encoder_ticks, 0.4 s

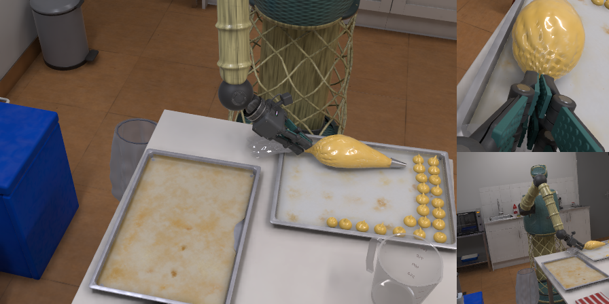R joints 125 -8 10 104 78 -47 28, 688 102 889, -7 76 -65, 100 9 -1, 2. Torso joints 662. Camera 1821 151 1975, -69 -15 -71, -23 97 2
3470,1959,2162,3233,2930,1513,2368,2,662

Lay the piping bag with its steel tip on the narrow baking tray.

3497,1985,2141,3252,2897,1493,2378,0,662
